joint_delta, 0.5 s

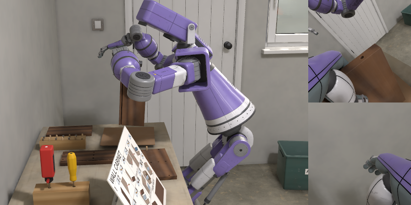R joints 74 54 -11 126 41 -105 42, 520 -325 320, 24 -7 -97, 93 -26 25, 96, tips 15 -27 114, 21 120 115, 4 121 116, -13 122 112. L joints 114 62 -70 133 112 -69 -22, 346 94 260, 0 1 -100, 4 100 1, 11, tips 15 -33 124, 20 -60 125, 4 -58 125, -13 -56 122. Torso joints 391. Base. Camera 43 1963 791, 10 -95 -29, -99 -10 -1

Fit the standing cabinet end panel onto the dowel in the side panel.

R498499498492498507496500t500500500i500500500m500499500r500501499 L500493498492499498500489t499480493i500512496m500505498r500503499 B431532607
